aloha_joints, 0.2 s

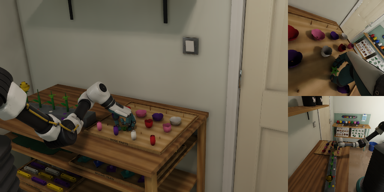R joints 32 19 67 -20 -89 74, 515 -490 23, -1 0 -100, 10 -100 0, 31, tips 15 24 124, 24 70 126, 6 70 126, -10 40 66, -22 39 59. Torso joints 380. Base. Camera -790 -646 693, 93 4 -37, 2 -100 -5
[0.555, 0.327, 1.167, -0.350, -1.561, 1.299, 0.32, 0.015, 0.024, 0.124, 0.024, 0.070, 0.126, 0.006, 0.070, 0.126, -0.010, 0.040, 0.066, -0.022, 0.039, 0.059, 0.380, 0.000, 0.000, 0.000]

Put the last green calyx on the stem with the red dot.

[0.556, 0.326, 1.162, -0.351, -1.557, 1.301, 0.30, 0.015, 0.027, 0.124, 0.024, 0.067, 0.126, 0.006, 0.067, 0.126, -0.010, 0.040, 0.066, -0.021, 0.039, 0.059, 0.380, 0.000, 0.000, 0.000]
